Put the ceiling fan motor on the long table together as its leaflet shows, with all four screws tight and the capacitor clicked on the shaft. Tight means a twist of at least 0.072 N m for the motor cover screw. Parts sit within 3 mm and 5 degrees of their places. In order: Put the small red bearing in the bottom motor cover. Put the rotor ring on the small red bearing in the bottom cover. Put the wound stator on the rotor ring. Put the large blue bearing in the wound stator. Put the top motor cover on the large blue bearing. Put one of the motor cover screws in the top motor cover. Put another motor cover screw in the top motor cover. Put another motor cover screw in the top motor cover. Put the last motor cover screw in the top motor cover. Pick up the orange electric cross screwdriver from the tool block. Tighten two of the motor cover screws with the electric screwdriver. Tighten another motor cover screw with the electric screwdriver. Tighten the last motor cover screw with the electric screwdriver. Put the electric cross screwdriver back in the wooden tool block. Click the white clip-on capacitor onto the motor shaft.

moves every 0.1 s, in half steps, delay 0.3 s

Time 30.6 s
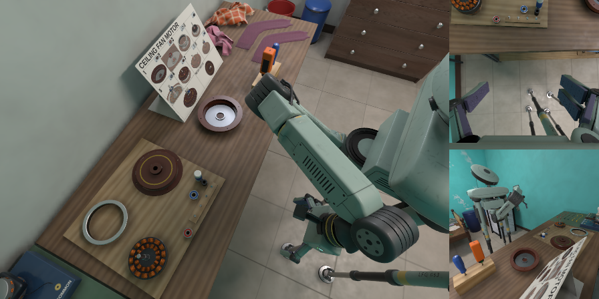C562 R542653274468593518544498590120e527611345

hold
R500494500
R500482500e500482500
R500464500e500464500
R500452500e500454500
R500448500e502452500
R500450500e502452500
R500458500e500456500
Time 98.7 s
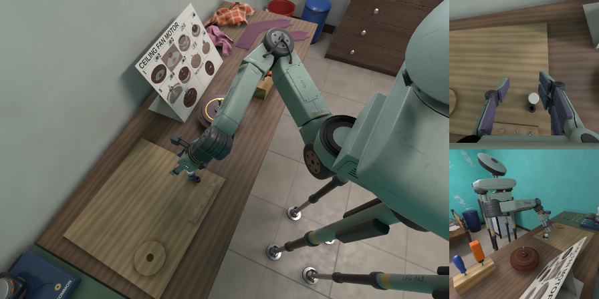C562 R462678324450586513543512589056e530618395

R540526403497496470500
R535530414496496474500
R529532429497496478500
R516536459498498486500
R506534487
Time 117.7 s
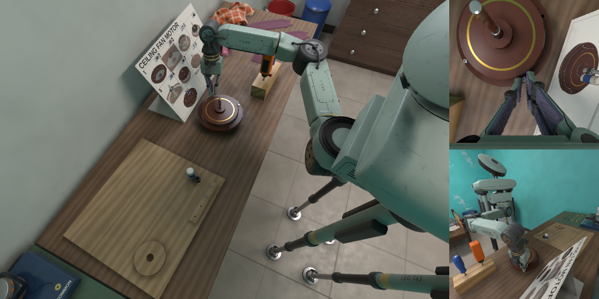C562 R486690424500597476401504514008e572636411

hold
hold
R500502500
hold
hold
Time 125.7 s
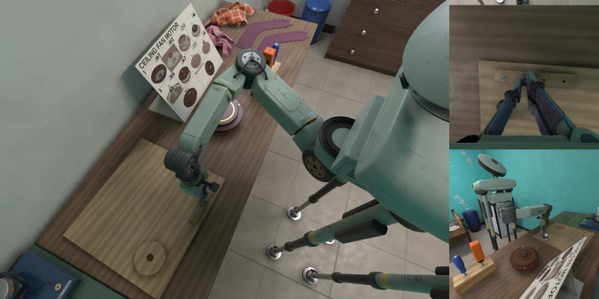C562 R480698310516598493459501409008e518629390

R495422543499492496500
R489454573499492496500
R487486597502490498500
R486502607502490498500
R485504610502492498500
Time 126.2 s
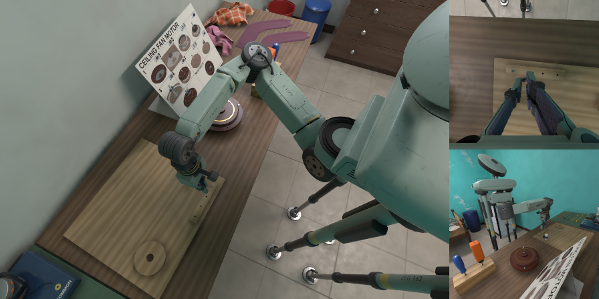C562 R480681316517598494463500407008e525623394

R485504612502492498500
R485504612502492498500
R485504610502492498500e541484514
R486502607502492500500e537466506
R485502612504490499500e531480507
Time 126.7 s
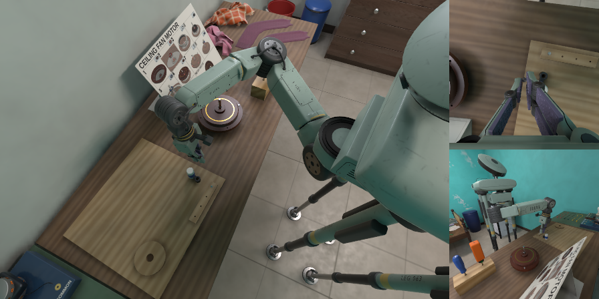C562 R476681345520598495471501404008e537628402

R485504610504490497500e517502507
R484504608502490498500e511508506
R486504607502490498500
R487506599502490498500
R489510583504492499500
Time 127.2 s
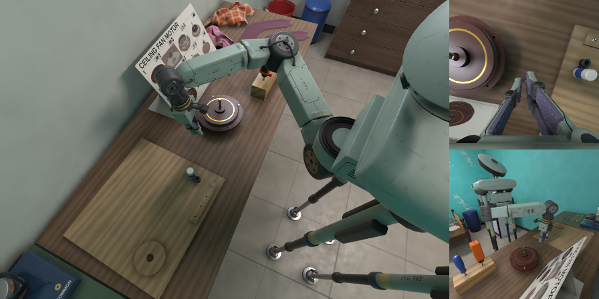C562 R472682374522597497479502402008e544625404

R493520548504494499500
R497528517
R498524500
R500512498
hold
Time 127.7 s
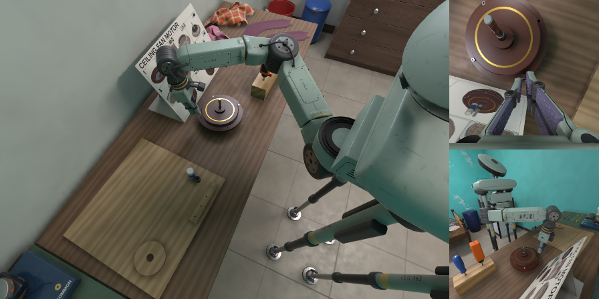C562 R469685394524597500486503401008e544628405

hold
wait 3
R504506497
R509510495
R510512496
R506510499
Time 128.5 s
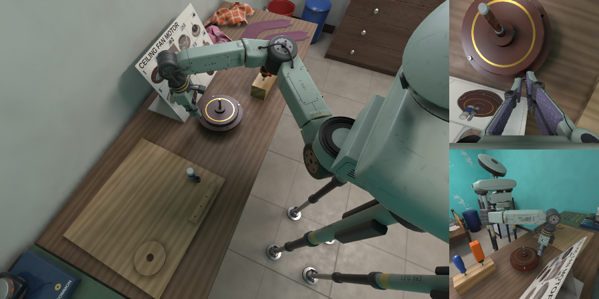C562 R469687394523597501486504401008e545629405

hold
R500502500
hold
hold
R500502500
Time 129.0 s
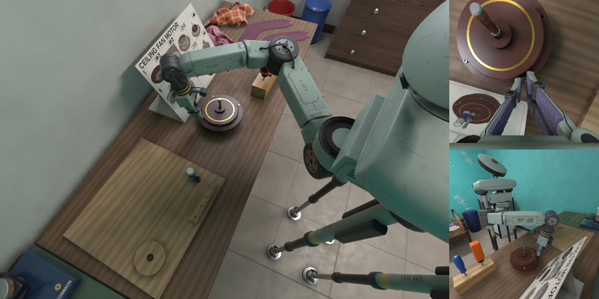C562 R471690393524597501486504401008e546630406

R500506500
R500508500
R500508500
R500506500
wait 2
R500500500500500500514
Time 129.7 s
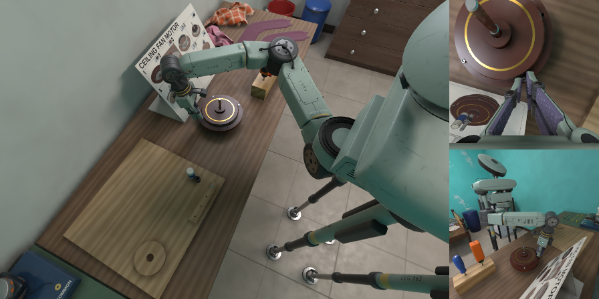C562 R471691393524597501486504401008e546630406

R500500500500500500505
hold
hold
hold
hold
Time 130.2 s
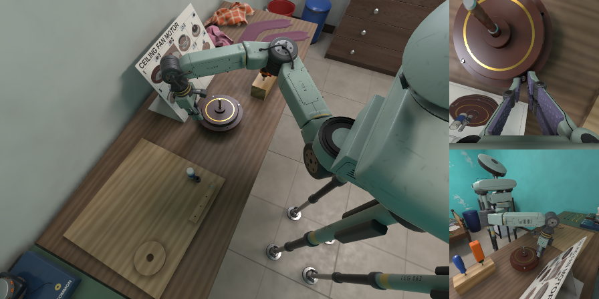C562 R470691393524597500486504401013e546631406

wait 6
R500468500499502506503
R497440496500504514500
R489442479500506524500
R477466459499508533500
R471486444499508535500
R468494438500510536500
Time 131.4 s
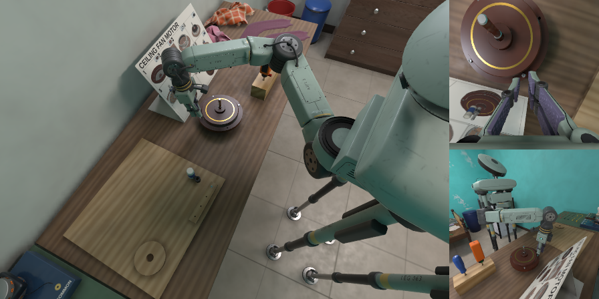C562 R470683392516599500484503401016e548628406

R468498440502510538500
R469500442502510538500
R471498444502510538500
R471498444502508536500
R473498443502508536500
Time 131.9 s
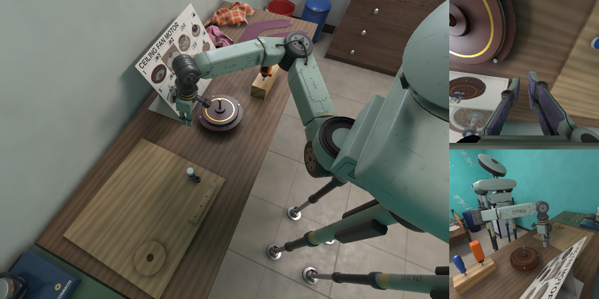C562 R462680378483599501476497403016e556628408

R475498443504510538500
R483498444504510538500
R489496441504508538500
R494496436506508538500
R504496433505510532500
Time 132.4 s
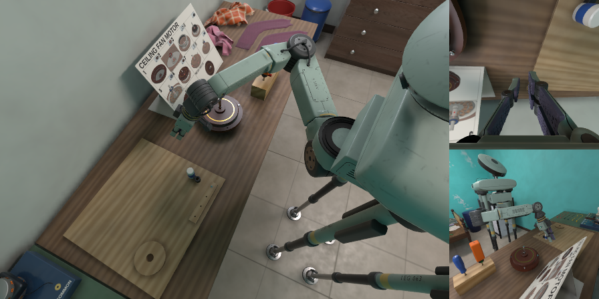C562 R455680363452587507469491405016e559630409

R524498419501512508500
R543498410497514482500
R561498414495516470500e414462465
R575500424493516467500
R585500432491516465500
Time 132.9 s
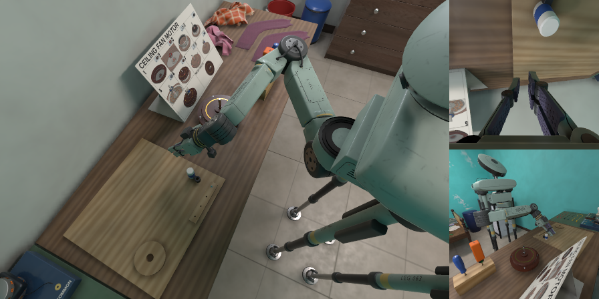C562 R459679341438577516461487409016e548628406

R589500434490516463500
R589504436488516463500
R584514440488516463500
R558542459489516467500
R529564479490512473500
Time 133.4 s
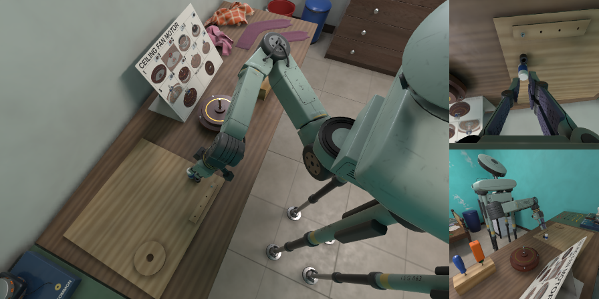C562 R478679324463591517447493416016e535622399

R513564492491508481500
R506546497495504491500
R502524500
R500510500
hold
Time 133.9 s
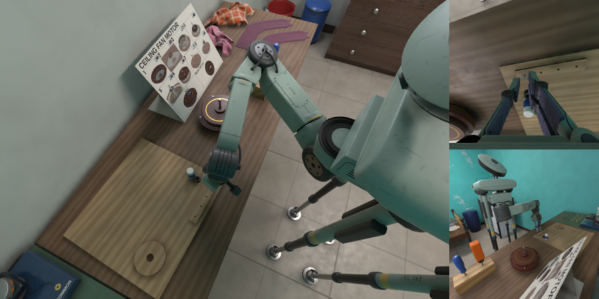C562 R489691316486598511437500422016e526626395

hold
R500500500
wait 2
R500508500
R500514500502500498500e492512499
R500516500
R500514500
R500514500
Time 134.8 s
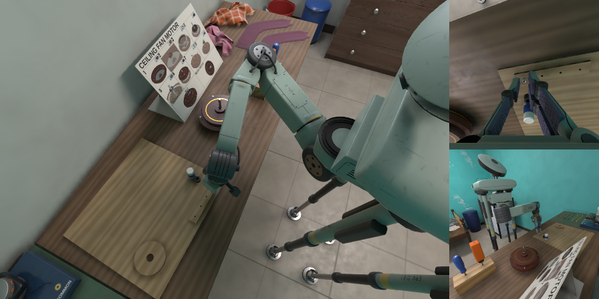C562 R489694316486598511437500423016e526628396

R500510500
R500506500
hold
hold
hold
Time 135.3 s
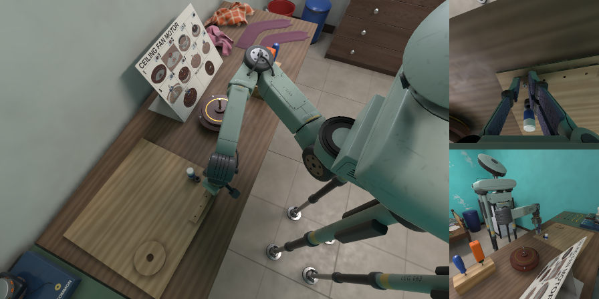C562 R489698316487599511437501423016e524630395

R500500500500500500484
hold
hold
hold
hold
hold
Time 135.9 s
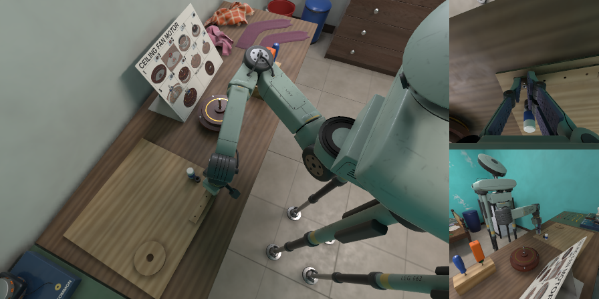C562 R489698316487599511437501423009e524630395

hold
hold
R500466502
R502436510
R510428541502500502500
R518440574
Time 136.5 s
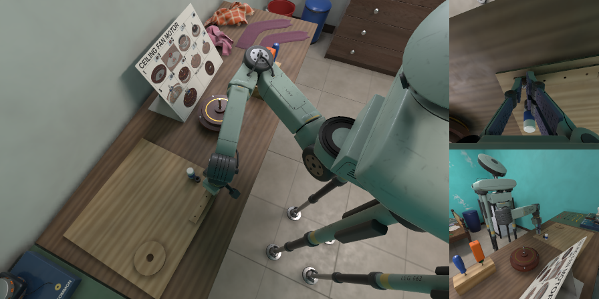C562 R489697316487599511437501423008e524630395

R520450592502502500500
R524454600504502499500
R524464602
R526474605504500501500
R524490606e624502517
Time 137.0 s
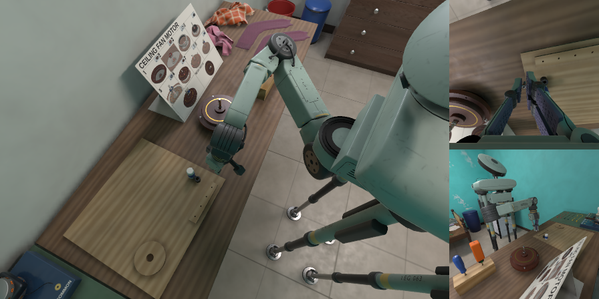C562 R493680335486598513436501423008e547625405

R524504606504502499500e619500508
R525516607504502499500
R524524604504500501500
R522528592504500501500
R518530578504502501500
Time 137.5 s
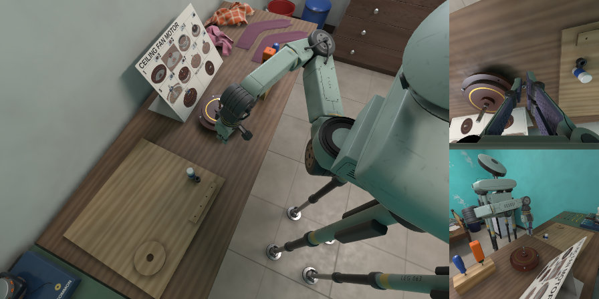C562 R499677360486598515436502423008e573627410

R511532545
R502532516
R500522500
R500510498
R500504500
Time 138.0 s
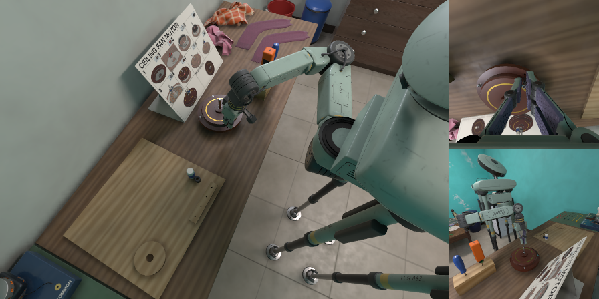C562 R504685379485597517435503424008e593637409

hold
hold
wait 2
R504510497
R505518493
R503514495
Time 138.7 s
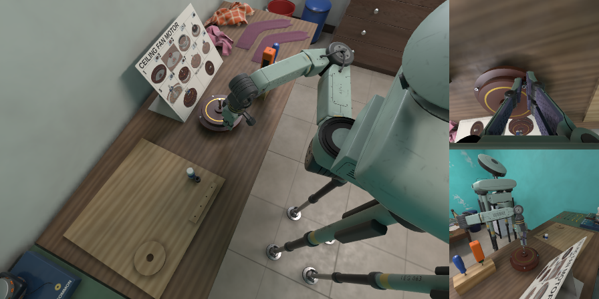C562 R504687379485597517435503424008e593638409

hold
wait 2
R500502500
R500506500
R500508500
R500508500
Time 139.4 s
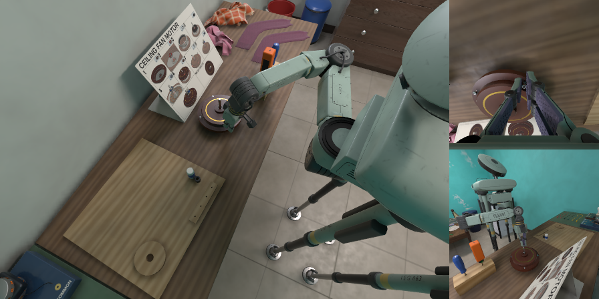C562 R504690378485597517435503424008e594639409

hold
R500502500
hold
hold
hold
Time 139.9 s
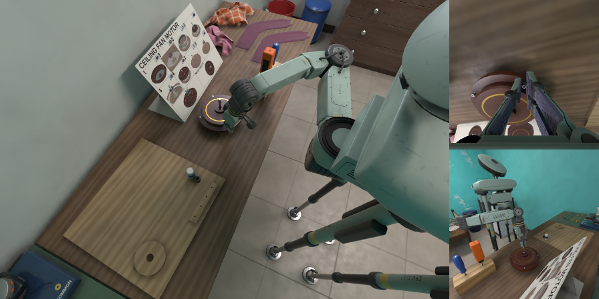C562 R504691378485597517435503424008e594640409

R500500500500500500515
R500500500500500500506
hold
hold
hold
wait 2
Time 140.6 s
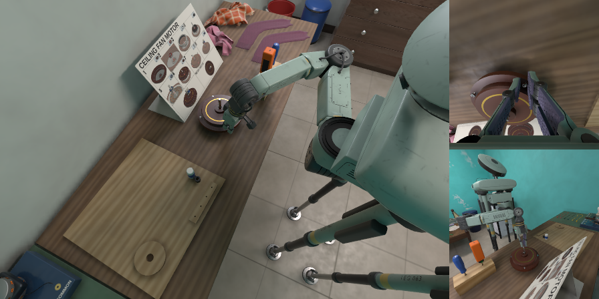C562 R504691378485597517435503424014e594640409

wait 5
R500466500500504500540
R500432502500510498540
R505414505498520498540
R510412515495530497540
R522424535495536497538e523432480
R533442554493538497500e544438473
R540454565493538497500e553462476
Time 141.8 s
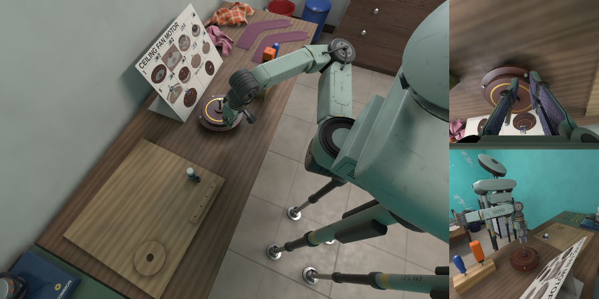C562 R505678379487598518428503431028e593630408

R543462568493536497500
R546464572493536497500
R548462574495536497500
R551456579496536499500e544466469
R551456581496534499500e543454463
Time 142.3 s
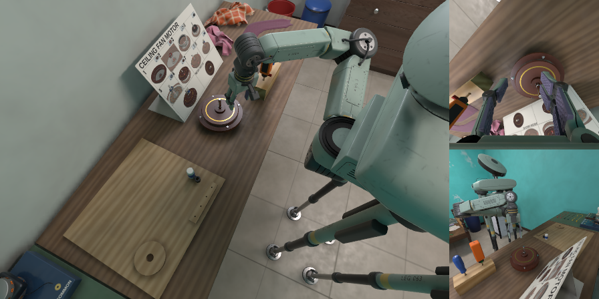C562 R513664392495599515410502456062e603622403

R548458577496534499500e528464471
R546462572494536501500e519480481
R540466565494536501500e512484486
R537468559496536501500
R535470557496536501500
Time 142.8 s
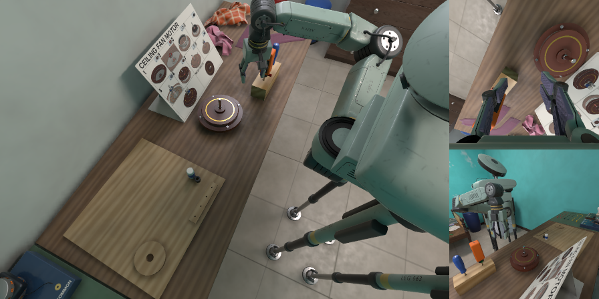C562 R527652415500600510401501490062e614614395

R535472555496536501500
R537470557494538501500
R535470557494536503500e494498503
R532480552496532503500e495504505
R525494543498528502500e498502502
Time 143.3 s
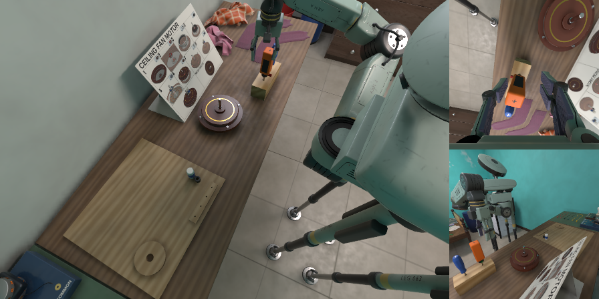C562 R537644431501600504403500524062e615610393

R514512524498520500500e503494495
R505526507500510500500e507498495
R500522500
R500512500
R500504500500500500500
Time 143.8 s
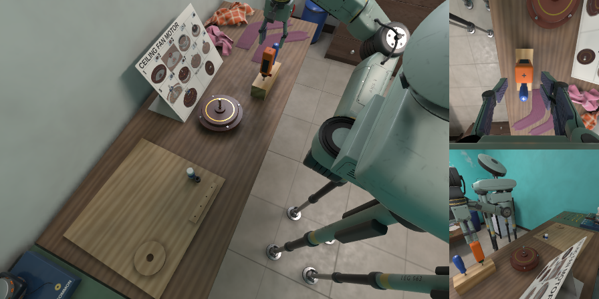C562 R544641441500600500411500546062e614610394

hold
hold
R497522494500498500500
R494544489498496502500
R497554492
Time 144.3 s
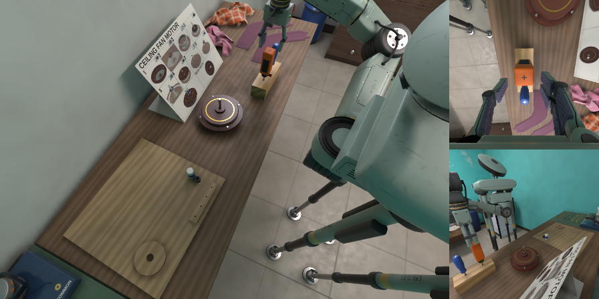C562 R544644441500600500412500548062e615611393

R498552498
R500546498
R500538500
R500520500
hold
